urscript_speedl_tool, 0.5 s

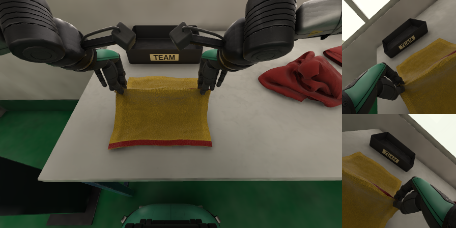R 90 263 282, -6 100 -1, 0 1 100, 2, tips 16 35 125, 21 53 126, 6 52 126, -12 48 122, -28 49 109. L -142 262 281, 5 100 0, 1 0 -100, 0, tips 16 -37 124, 22 -51 126, 5 -51 125, -12 -47 122, -28 -49 109. Base. Head 0 38. Camera 1153, 0 81 58, 100 0 0

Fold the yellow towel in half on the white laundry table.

speedl(in_tool([0.000, -0.009, -0.033, 0.00, 0.00, 0.00]), a=5) # right
rq_move(255) # right
set_thumb([0.000, 0.000, 0.000]) # right
set_index([0.000, 0.000, 0.000]) # right
set_middle([0.000, 0.000, 0.000]) # right
set_ring([0.000, 0.000, 0.000]) # right
set_little([0.000, 0.000, 0.000]) # right
speedl(in_tool([0.000, 0.006, -0.033, 0.00, 0.00, 0.00]), a=5) # left
rq_move(255) # left
set_thumb([0.000, 0.000, 0.000]) # left
set_index([0.000, 0.000, 0.000]) # left
set_middle([0.000, 0.000, 0.000]) # left
set_ring([0.000, 0.000, 0.000]) # left
set_little([0.000, 0.000, 0.000]) # left
set_base([0.000, 0.000, 0.000])
set_head([0.00, 0.00])
